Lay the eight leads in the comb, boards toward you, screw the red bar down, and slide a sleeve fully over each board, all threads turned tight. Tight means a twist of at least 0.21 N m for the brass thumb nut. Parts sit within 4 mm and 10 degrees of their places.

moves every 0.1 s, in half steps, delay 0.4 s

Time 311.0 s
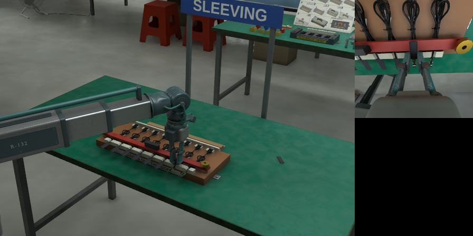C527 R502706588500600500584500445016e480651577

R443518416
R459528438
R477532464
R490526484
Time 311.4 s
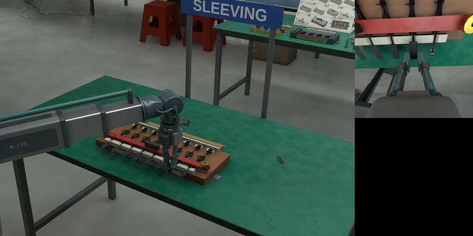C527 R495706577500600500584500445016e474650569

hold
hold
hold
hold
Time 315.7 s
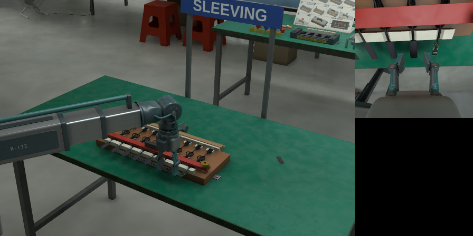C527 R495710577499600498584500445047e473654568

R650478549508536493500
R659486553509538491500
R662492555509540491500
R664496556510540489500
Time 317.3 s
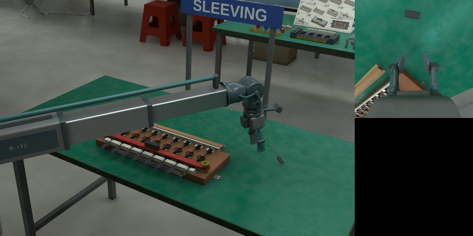C527 R578701605520598506528500404047e544647592

hold
R506510501
hold
hold
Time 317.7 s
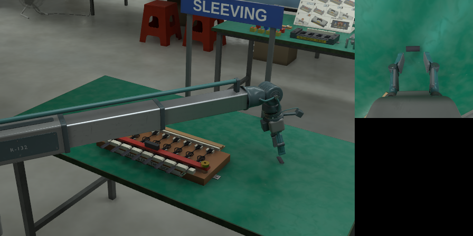C527 R598709611526596503512500401047e560655600

hold
hold
R498512504499500502506
R495524506498498504500
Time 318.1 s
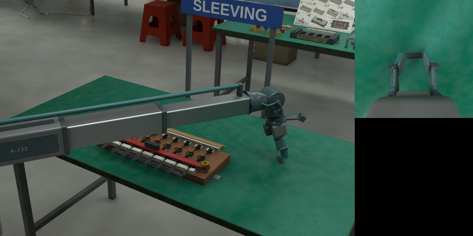C527 R601713612527596503510500401047e562658601

R494532508
R496532505
R498522504
hold
hold
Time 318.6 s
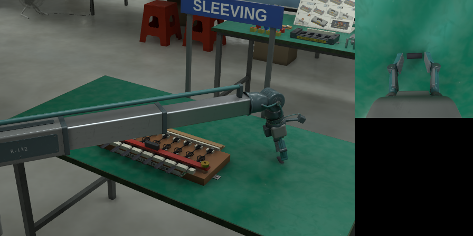C527 R600715612527596503510500401053e562659601

hold
hold
R500500500502500501488
hold
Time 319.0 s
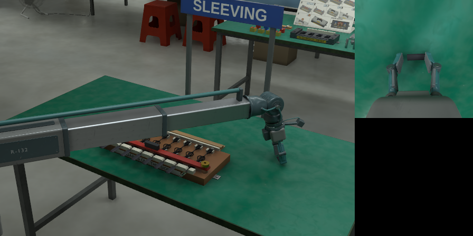C527 R600719613526597503511500401053e562663602

hold
R500502500
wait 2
R499500502
R499492502
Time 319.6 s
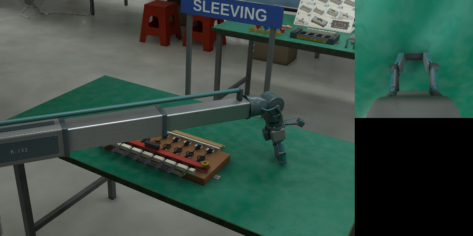C527 R600718613526597503511500401042e562663601

R491478500500502500500
R477456493500506500500
R446442483500512500500
R407440472500520500500
R391450469500524500500
R417466475
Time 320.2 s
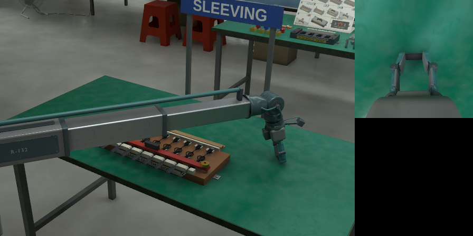C527 R600717613526597503511501401041e562662602

hold
R487496496499504502500
hold
hold
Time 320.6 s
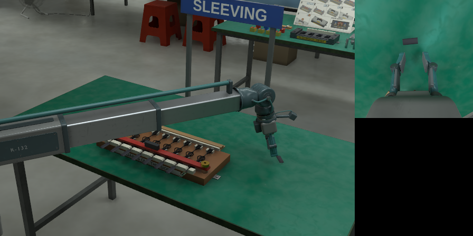C527 R588709610526597501502501400041e550654599

hold
R508504502500498500513
R520508505499496502500
R541516511501494503500
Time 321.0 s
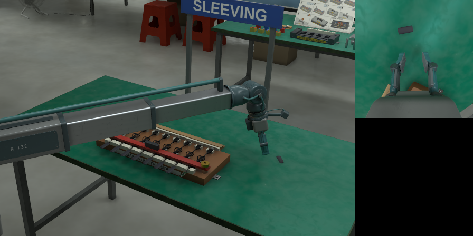C527 R583707608526597500498500400041e545652598

R560524518500490504500
R574530523499488506500
R577532524499488506500
R566526519500490504500
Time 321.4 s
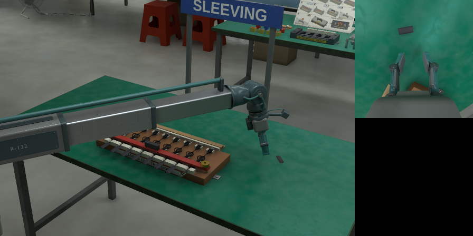C527 R583707608525597500498500400049e546652598

R547518514500492504500
R527510509
hold
hold
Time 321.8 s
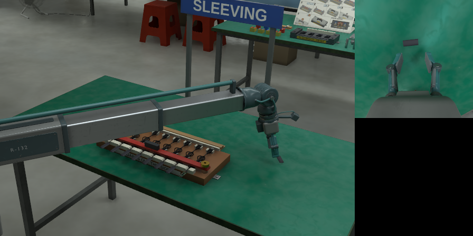C527 R594711611522597501504500400054e558656601

hold
R500500500
hold
hold
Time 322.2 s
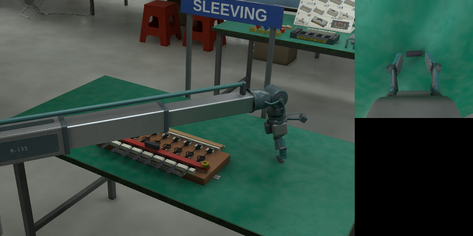C527 R600713613520598501507500400054e565658603

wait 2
R500508500500498500500
R502518501501496498500
R503528499
R503534499501496498500
R503530499500496500500
R502522501
hold
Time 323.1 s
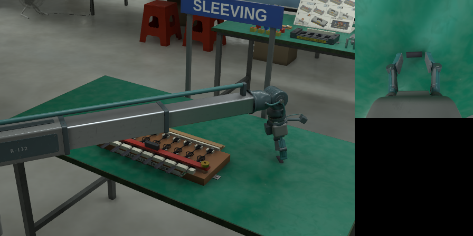C527 R600715613521598502509500400054e565658603

hold
hold
hold
hold
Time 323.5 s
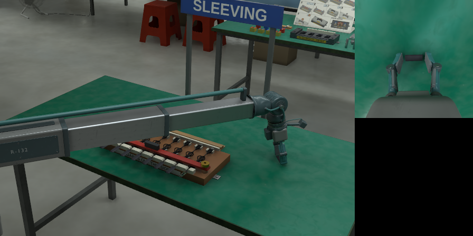C527 R600719613521598502510500401054e565663602

R500500500500500500487
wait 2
R500500500
R500498500
R500494500
R500488500500500500496
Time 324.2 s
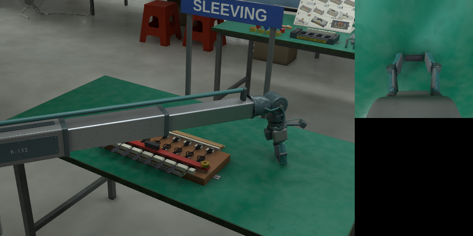C527 R600719613521598502511500401050e565663602

R498476499
R485448495500504500500
R465422490500508500500
R426412479500518500500
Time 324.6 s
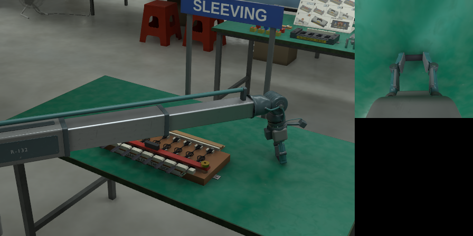C527 R600719613521598502511500401044e565663602

R387420467500526500500
R356442458500532500500
R337464451500536500500
R328480447500538500500
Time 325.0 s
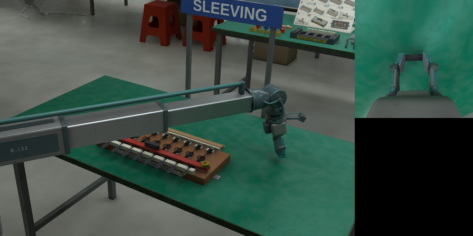C527 R597711612521598502508500400043e563657602

R324492445500540500500
R323498447499540502500
R323502447499540502500
R324502450499540502500
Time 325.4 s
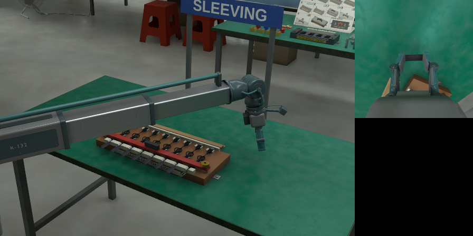C527 R576701606522598498491500400043e544647598

R325502448500540500500
R331504449500538500500
R343508452500534500500
R374516463499528502500
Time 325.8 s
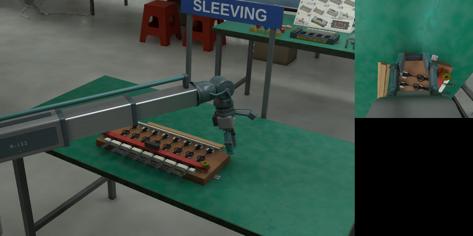C527 R548701597520598494470500405043e517647591

R411524472499520502500
R450526484
R477526493
hold
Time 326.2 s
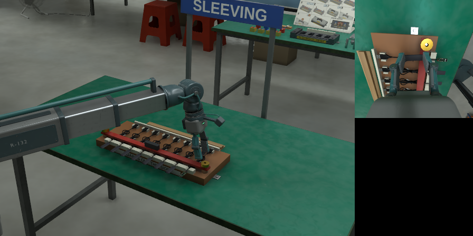C527 R522701589519598490451501413043e491647585

hold
hold
hold
R500500500500500500510
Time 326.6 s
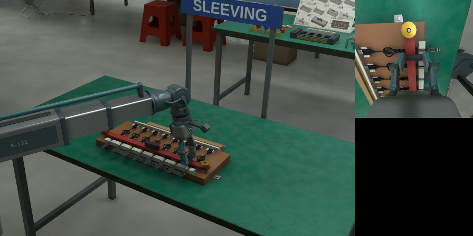C527 R513705587518598488445500416043e481651582

R500500500500500500509
hold
hold
hold
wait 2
